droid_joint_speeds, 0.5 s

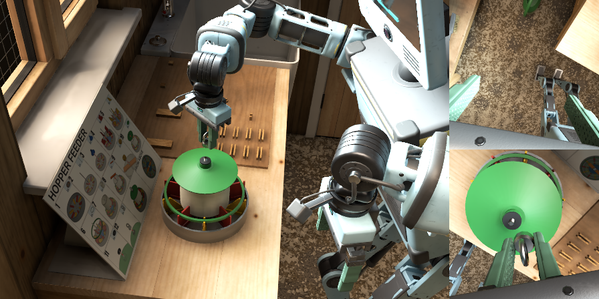R joints 122 27 -93 93 101 -92 -149, 502 -110 230, 0 0 -100, 57 -82 0, 25. L joints 16 126 25 110 131 -94 31, 359 376 397, 0 0 -100, 0 -100 0, 110. Torso joints 460. Base. Camera 633 862 1082, -13 -73 -67, -99 15 4

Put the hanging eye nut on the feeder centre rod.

[-0.05, -0.11, 0.01, -0.10, -0.03, 0.01, -0.26, 0.99, 0.00, 0.00, 0.00, 0.00, 0.00, 0.00, 0.00, 0.00, 0.000, 0.000, 0.000, 0.000]
